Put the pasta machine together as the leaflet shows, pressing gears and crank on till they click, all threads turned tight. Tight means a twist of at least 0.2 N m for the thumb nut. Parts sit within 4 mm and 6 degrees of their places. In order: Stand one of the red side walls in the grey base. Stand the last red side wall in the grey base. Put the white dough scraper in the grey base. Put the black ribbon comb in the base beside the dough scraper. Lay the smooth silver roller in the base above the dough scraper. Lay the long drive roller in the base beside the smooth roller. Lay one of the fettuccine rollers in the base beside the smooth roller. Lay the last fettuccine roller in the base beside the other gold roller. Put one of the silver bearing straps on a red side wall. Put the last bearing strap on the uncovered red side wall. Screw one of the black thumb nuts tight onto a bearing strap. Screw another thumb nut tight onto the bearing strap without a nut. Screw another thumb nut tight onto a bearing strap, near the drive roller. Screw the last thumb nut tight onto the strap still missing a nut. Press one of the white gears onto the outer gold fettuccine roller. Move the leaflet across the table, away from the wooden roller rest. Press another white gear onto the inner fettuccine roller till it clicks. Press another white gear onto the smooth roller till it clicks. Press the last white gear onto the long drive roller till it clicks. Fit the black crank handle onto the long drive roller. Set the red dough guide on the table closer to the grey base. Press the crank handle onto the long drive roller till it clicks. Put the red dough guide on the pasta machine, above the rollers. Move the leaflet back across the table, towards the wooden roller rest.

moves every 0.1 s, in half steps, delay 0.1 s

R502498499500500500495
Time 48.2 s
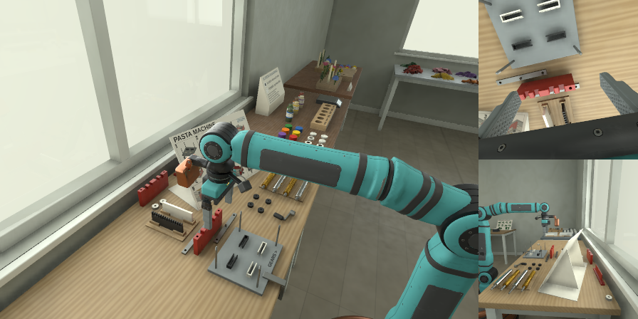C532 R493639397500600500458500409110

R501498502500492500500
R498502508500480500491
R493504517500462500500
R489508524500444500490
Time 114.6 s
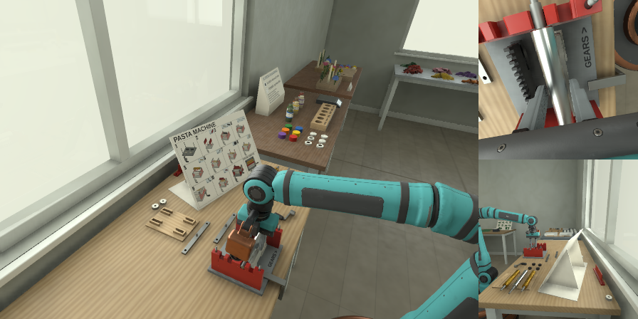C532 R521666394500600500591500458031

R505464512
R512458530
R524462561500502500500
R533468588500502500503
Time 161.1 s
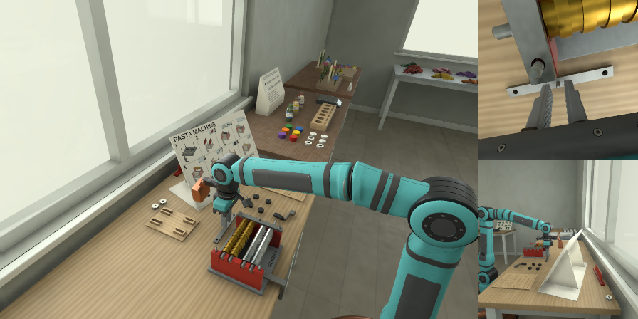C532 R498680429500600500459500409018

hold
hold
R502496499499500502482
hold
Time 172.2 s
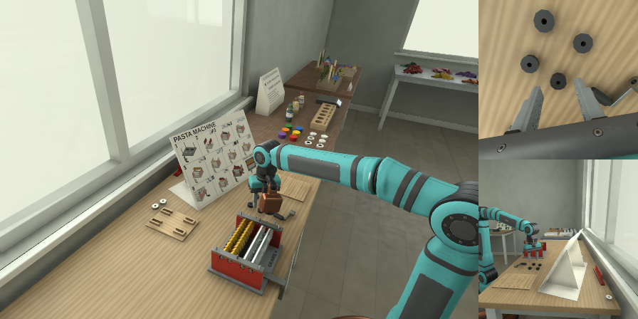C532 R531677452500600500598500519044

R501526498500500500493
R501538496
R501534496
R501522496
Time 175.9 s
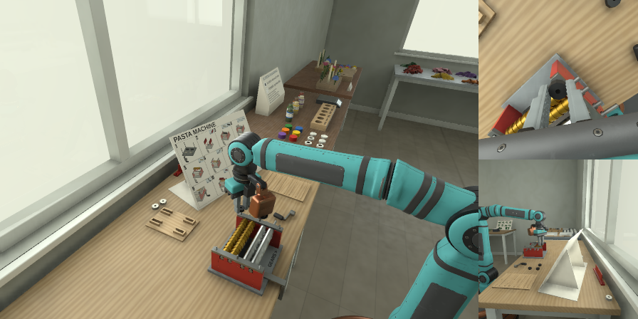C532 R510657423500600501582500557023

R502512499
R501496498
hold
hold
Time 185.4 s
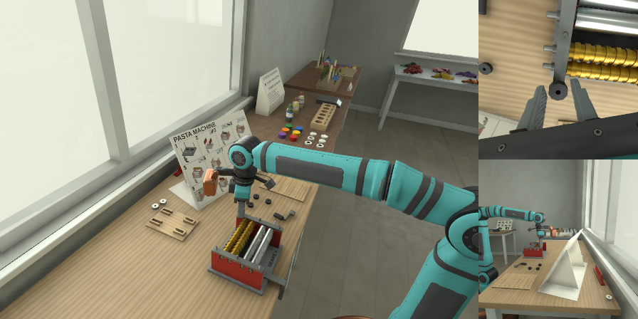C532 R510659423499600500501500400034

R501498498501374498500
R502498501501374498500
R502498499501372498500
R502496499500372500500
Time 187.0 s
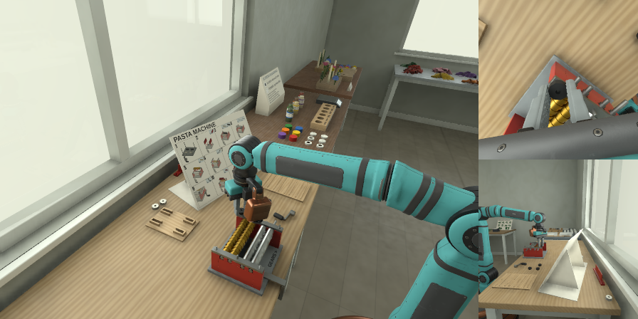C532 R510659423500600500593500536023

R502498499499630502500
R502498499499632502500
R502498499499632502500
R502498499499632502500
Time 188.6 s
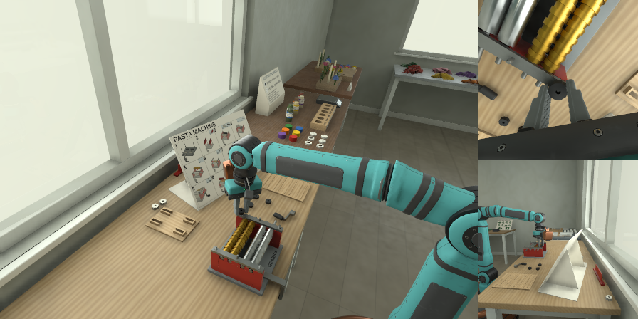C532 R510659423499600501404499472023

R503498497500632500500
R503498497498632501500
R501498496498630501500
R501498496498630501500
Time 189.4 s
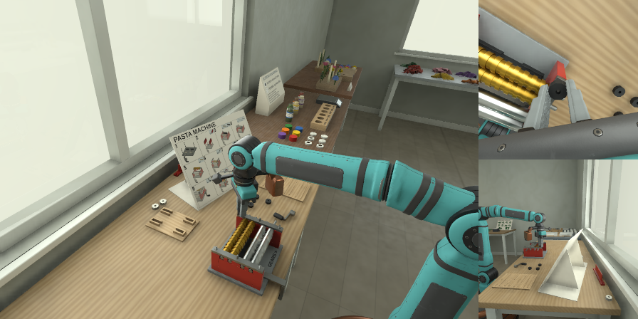C532 R510660423500600501477499597023

R501498498499586502500
hold
R501496498499510502500
hold
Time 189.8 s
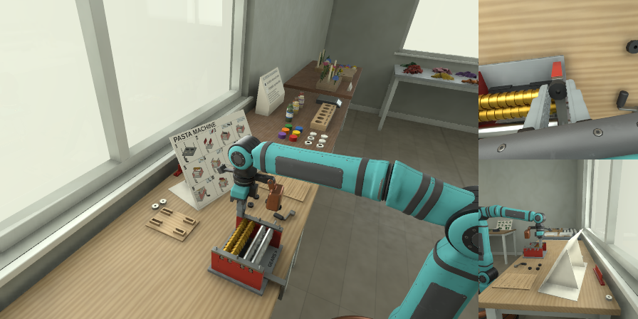C532 R510660423500600501533499594023

hold
R501496498499484502511
R501496498499462502500
R501498498500426500500
R502498499500396500500
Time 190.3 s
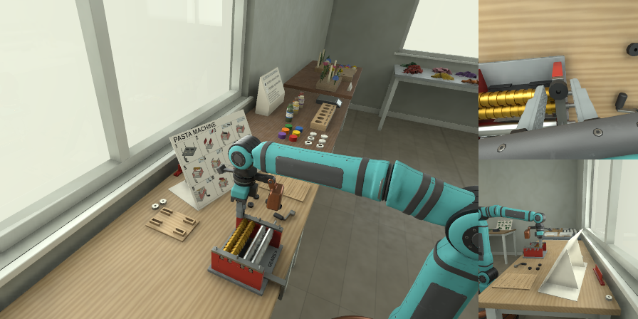C532 R510659423500600500526500597034

R502498499502376501500
R502498499502370501500
R502498499502368501500
R501498498501368498500
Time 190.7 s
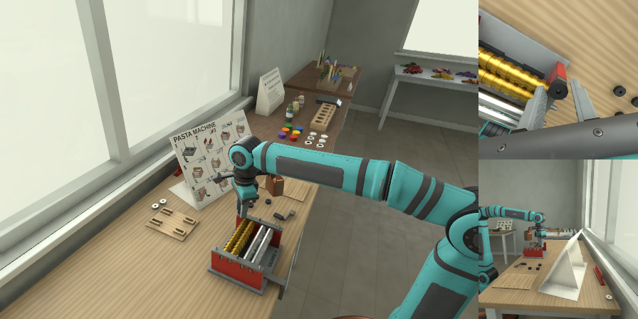C532 R510659423499600500458499591034

R500498500501368498500
R501498498502370501500
R502498499502370501500
R502496499502370501500
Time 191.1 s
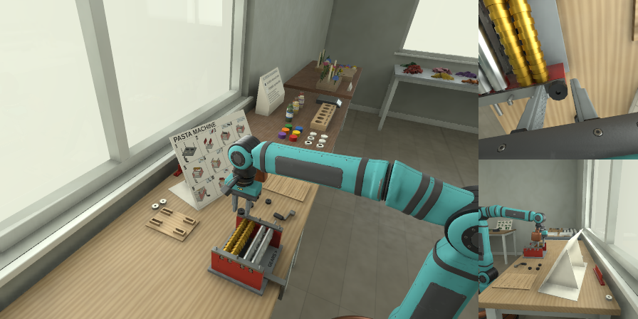C532 R510660423500600500405500532034

R502498499501368498500
R501498498500368500500
R502498499500368500500
R502496499500368500500
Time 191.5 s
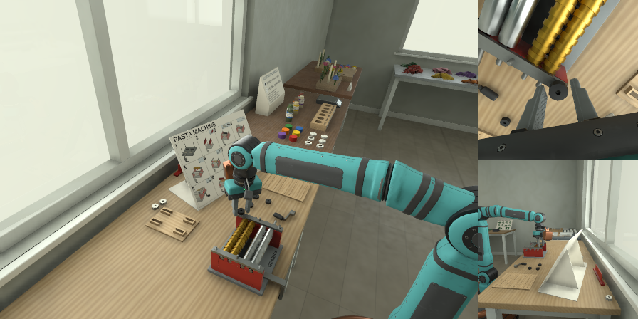C532 R510660423500600500411500454034

R502498501500368500500
R500498500500368500500
R502498501500370500500
R502498499500370500500
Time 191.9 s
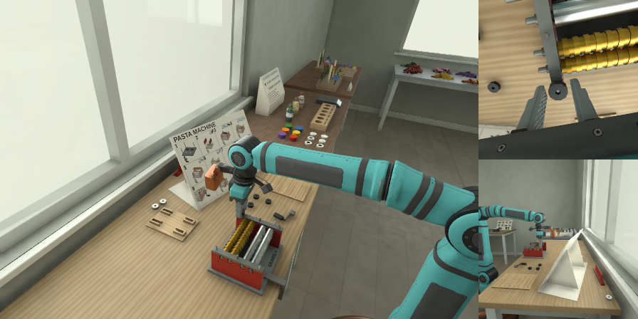C532 R510659423500600500472500404034

R502498499500370500500
R501498498500368500500
R501498498500368500500
R502498499500368500500
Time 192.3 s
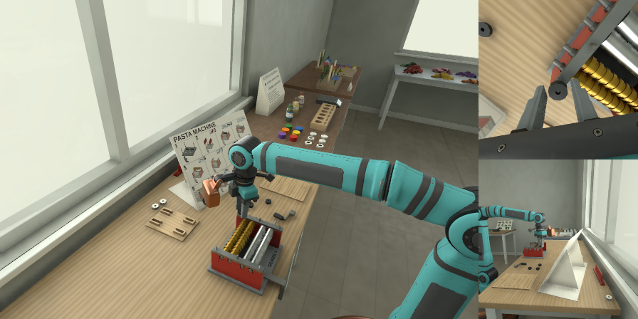C532 R510659423500600500550501413034

R502498499500368500500
R502498499500376500500
R501498498501412498500
R501498498501456498466
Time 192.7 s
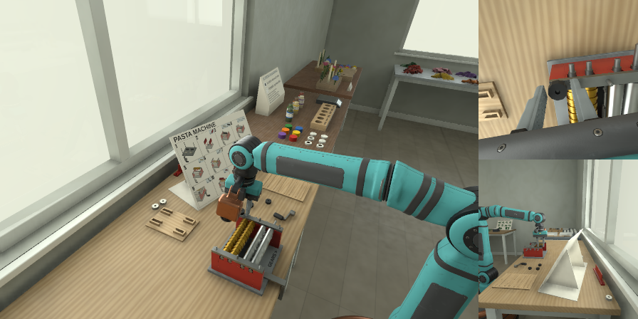C532 R510659423499600500597501476034

R500498500500486500500
R502496501500504500500
R502496501500542500500
R502496501500584500500
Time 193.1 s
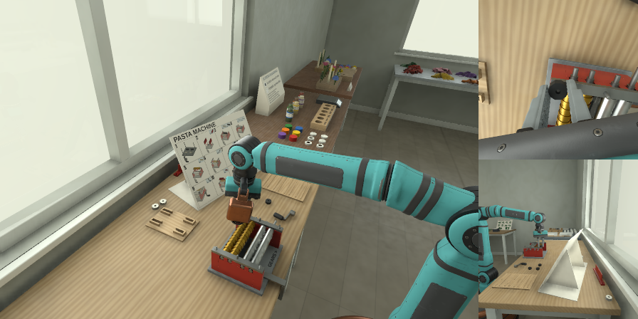C532 R510660423500600500600500496024

R502496499499616502500
R502496499499626502500
R502496499499628502500
R502496499499628502500
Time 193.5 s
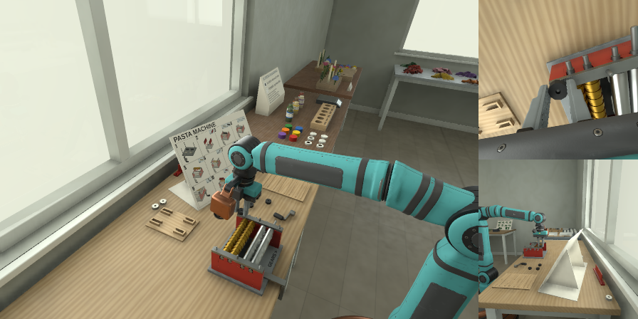C532 R510660423500600500581500441024

R502496499500628500500
R504496499500626500500
R504496499500626500500
R504496499500628500500
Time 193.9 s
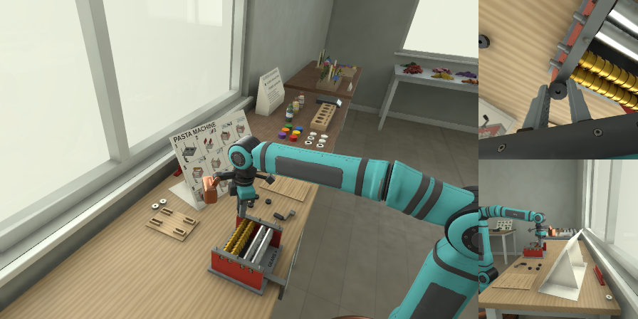C532 R510660423500600500517500401024

R502498499500628500500
R502498499500628500500
R503496497499628502500
R503496497499628502500
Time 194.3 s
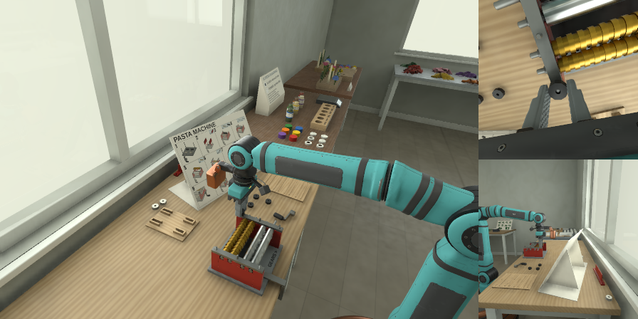C532 R510660423500600500443500418024

R503496497499628502500
R503498497500628500500
R503498497499628502500
R503498497498626501500
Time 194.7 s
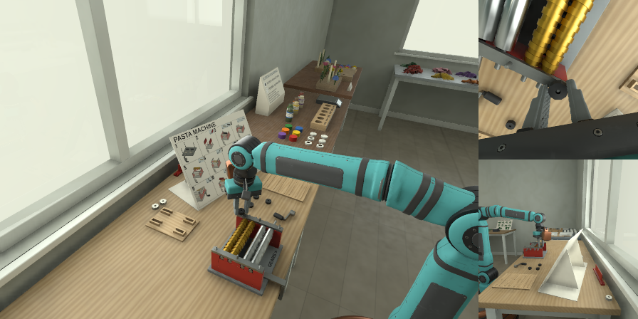C532 R510660423499600501402500481024

R503498497498626501500
R501496496498628501500
R501496496499628502500
R501496496499628502500
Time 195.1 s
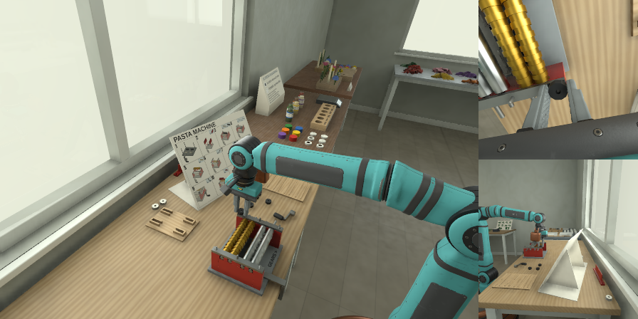C532 R510660423499600501416499555024

R501496496499626502500
R501496498499626502500
R501496498499628502500
R501496498499620502500
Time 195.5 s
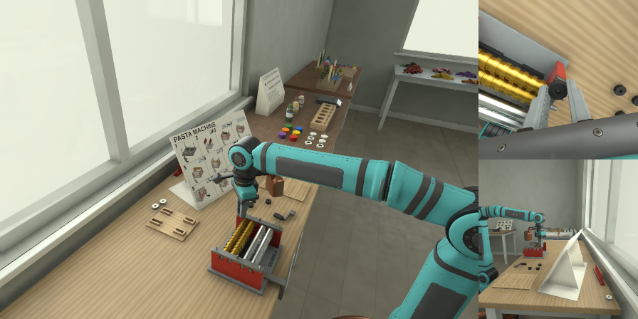C532 R510660423500600501478499598024

R501496498499584502500
hold
hold
hold
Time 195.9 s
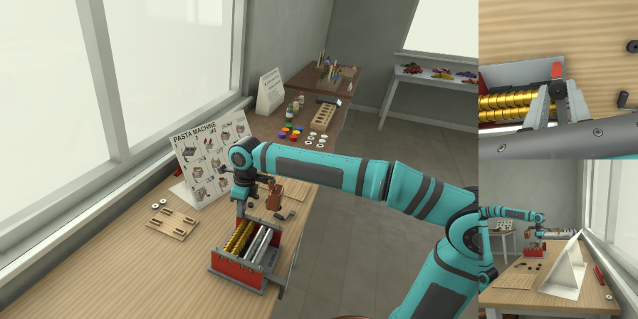C532 R510660423500600501534499594024

hold
R501496498499484502510
R501496498500462500500
R501498498500426500500
R502498499500398500500
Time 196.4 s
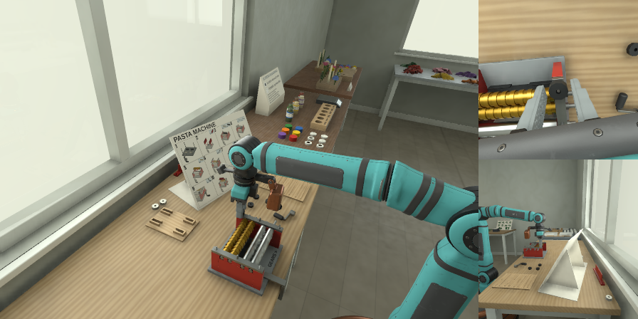C532 R510659423499600501526500597034

R502498499500378500500
R502498499500372500500
R501498498502370501500
R500498500502372501500
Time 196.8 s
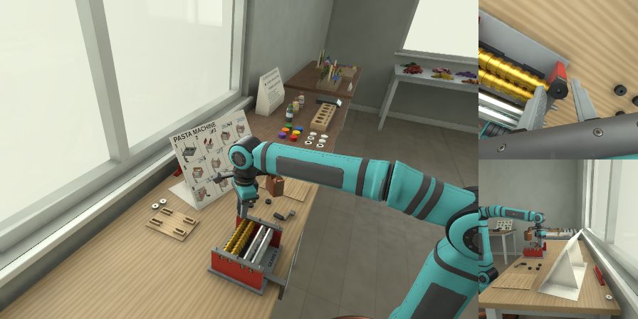C532 R510660423499600500460500591034

R502498499502372501500
R502498499502372499500
R502498499501370498500
R501498498501370498500
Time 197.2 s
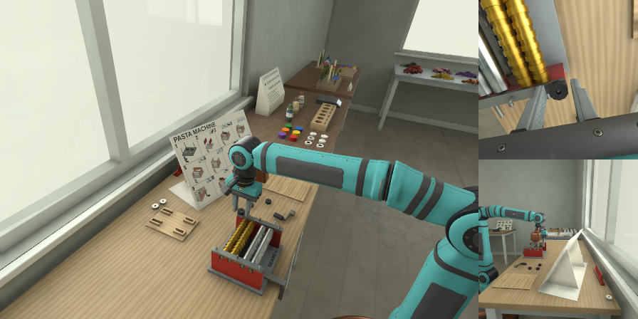C532 R510660423499600500407499535034

R501498498500370500500
R501498498502372501500
R502496499502372501500
R502498499500372500500
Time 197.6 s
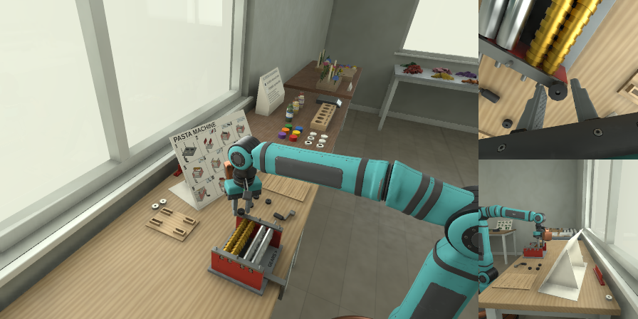C532 R510660423500600500409500458034

R502498501500370500500
R502498501500370500500
R502498499500370500500
R502498499500372500500
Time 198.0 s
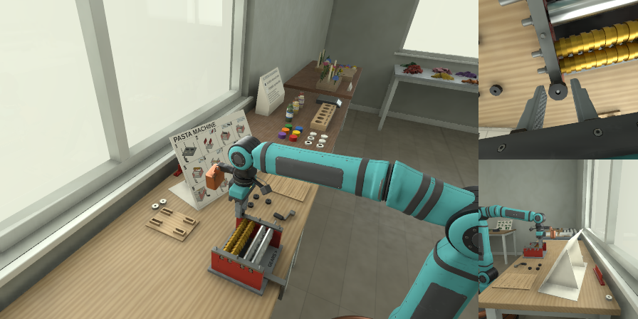C532 R510660423500600501467500406034

R502498499500372500500
R502498501500372500500
R501496498501370498500
R501498498501370498500
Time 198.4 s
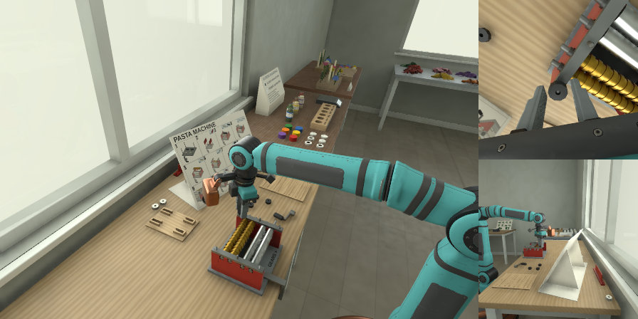C532 R510660423499600501544501410034

R501498498501370498500
R502498499500372500500
R502498501500372500500
R502498499500378500500
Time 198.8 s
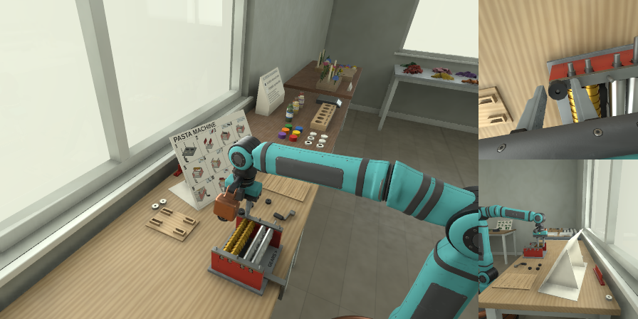C532 R510660423499600501595501469034

R501498498501414498500
R501498498501454498466
hold
R502498501500504500500
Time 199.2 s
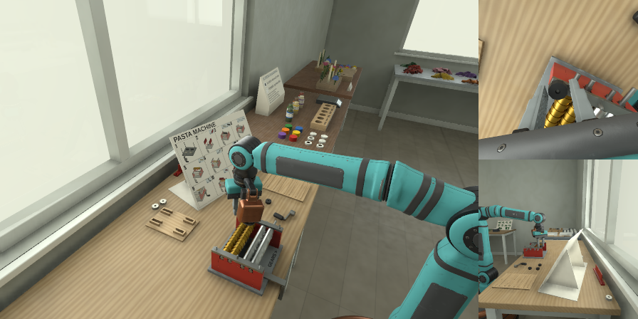C532 R510660423500600500597500526024

R502498501500544500500
R502498501499590502500
R502498499499622502500
R502498499499632502500
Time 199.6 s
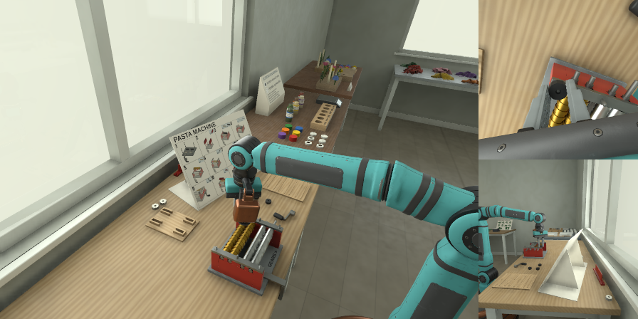C532 R510660423500600500600500505023

R502498499499634502500
R502498499499634502500
R502498499499634502500
R502498499499634502500
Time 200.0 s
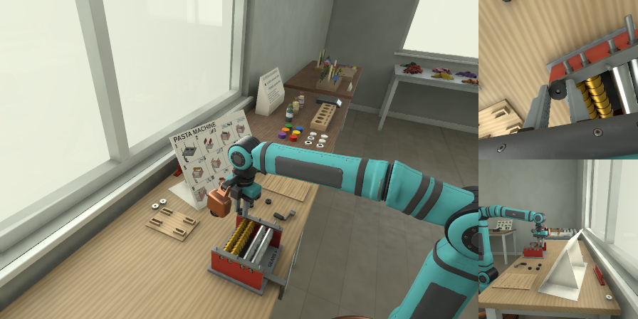C532 R510660423500600500572500431023

R502498499501634502500
R502498499502634501500
R502498499500634500500
R502498499500634500500
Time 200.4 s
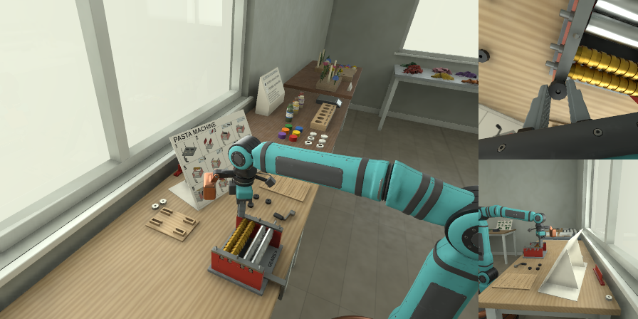C532 R510660423499600500498500400023

R502498499500634500500
R502498499500634500500
R502498499499634502500
R503498497499634502500
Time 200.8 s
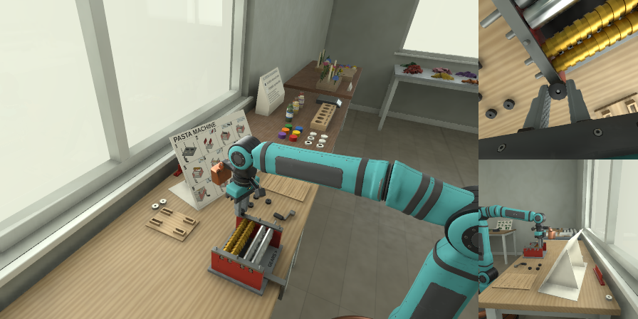C532 R510660423500600500425500433023

R503498497499634502500
R503498497500634500500
R503498497500632500500
R502498499498632501500
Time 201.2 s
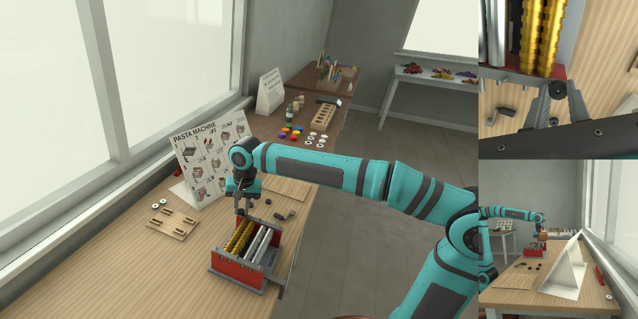C532 R510660423499600501400499510023

R502498499498634501500
R501498498498634501500
R501498498499634502500
R501498498499632502500
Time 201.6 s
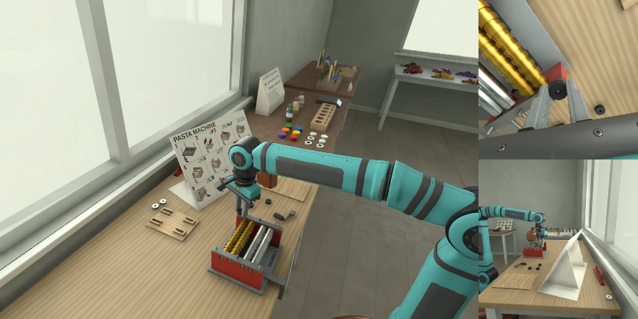C532 R510660423499600501439499579023

R501498498499634502500
R501498498499626502500
R501498498499588502500
R501498498499544502500
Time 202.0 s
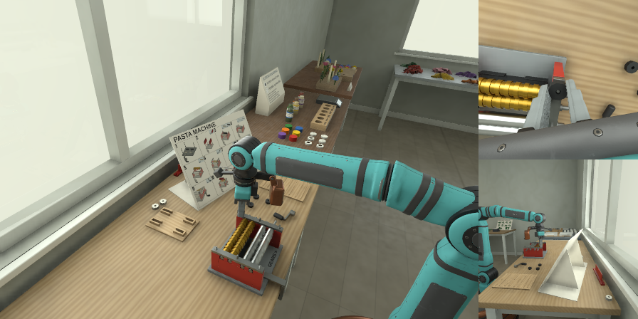C532 R510660423500600501516499599023

hold
hold
hold
R501498498500482500511
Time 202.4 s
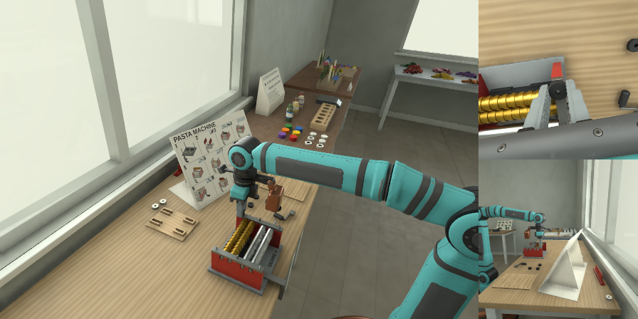C532 R510660423500600501535499594023

R501498498500462500500
R502498499500428500500
R502496499500402500500
R502496499500382500500
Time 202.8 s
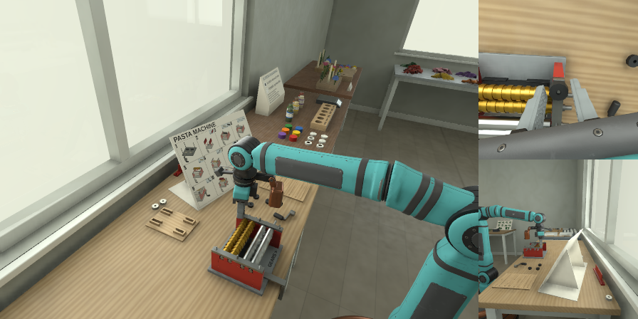C532 R510660423500600501507499600034

R501498498500376500500
R501498498500374500500
R502498499502374501500
R502498499502376501500
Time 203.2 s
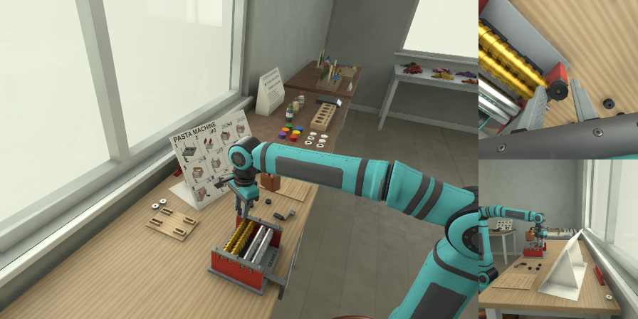C532 R510660423500600500437500578034

R502498499502376501500
R501498498500376500500
R500498500500374500500
R502498501502376501500
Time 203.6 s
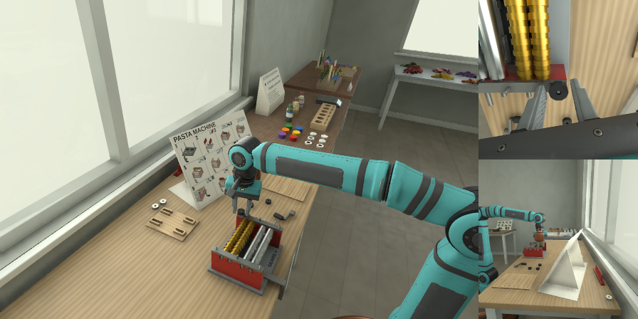C532 R510660423499600500401499512034

R502498499502376501500
R502496499502376501500
R502498499501374498500
R502498499500374500500
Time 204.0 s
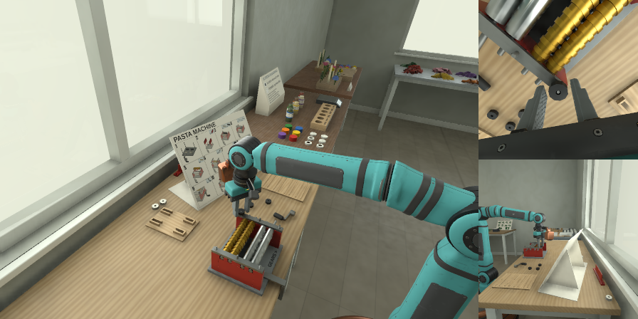C532 R510660423499600500420500440034

R502498499500376500500
R502496499500376500500
R501498498502376501500
R501498498500376500500
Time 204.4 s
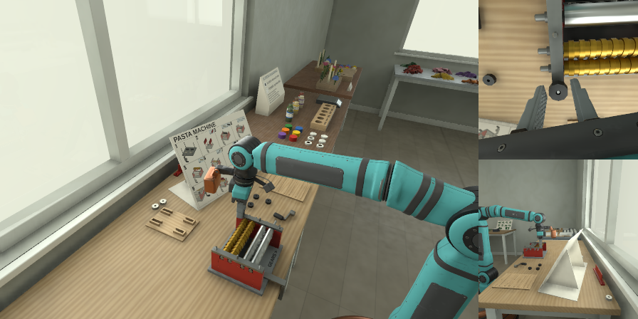C532 R510660423500600500485500401034

R501498498500376500500
R502498501501376498500
R502498501500382500500
R502498499500416500500
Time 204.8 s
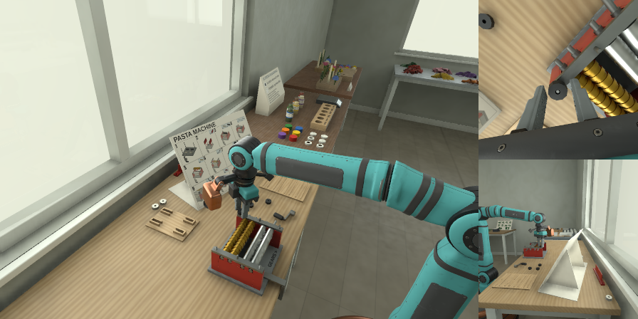C532 R510660423500600501558501418034

R502498499500456500466
R501498498500486500500
R501498498500504500500
R502498499500544500500
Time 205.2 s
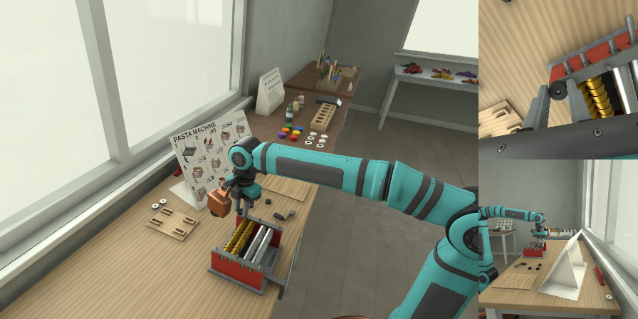C532 R510660423499600501578501438024

R502498499500588500500
R502498499500620500500
R502498499499630502500
R502498499499630502500
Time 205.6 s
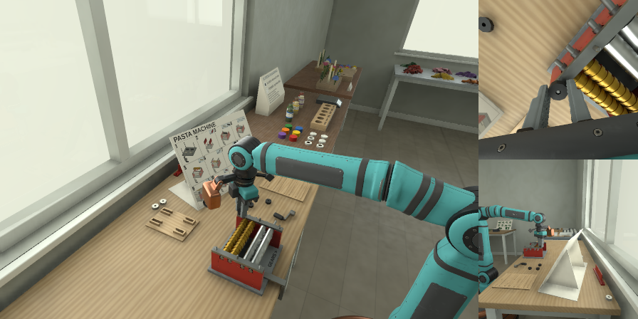C532 R510660423500600501537501407024

R502498499499630502500
R502498499499630502500
R502498499499630502500
R502498499499632502500
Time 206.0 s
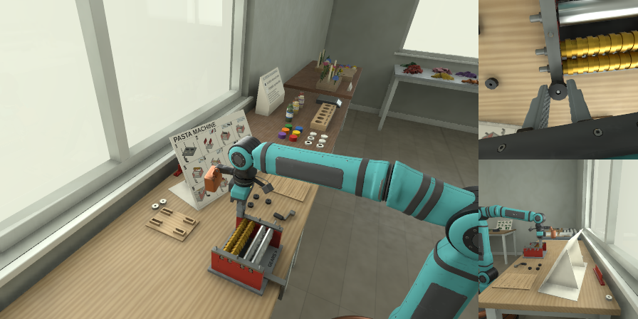C532 R510660423499600501459501409024

R502498499498632501500
R502498499498632501500
R502498499498630501500
R502498499500630500500
